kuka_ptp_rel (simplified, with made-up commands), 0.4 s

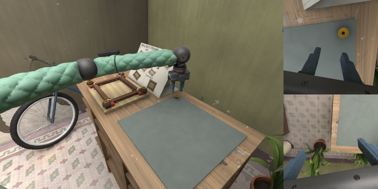R joints 126 61 -92 99 -67 115 -137, 678 -420 482, 0 0 -100, 0 100 0, 110. L joints 84 14 -78 67 -100 97 105, 949 -36 92, 0 0 -100, 80 -60 0, 43. Torso joints 614. Base. Camera 284 -330 519, 64 55 -54, 64 -77 -3

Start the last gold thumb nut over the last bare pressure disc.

L: PTP_REL {A1 -0.40, A2 -1.75, A3 0.86, A4 -6.14, A5 -1.40, A6 -0.27, A7 25.14}
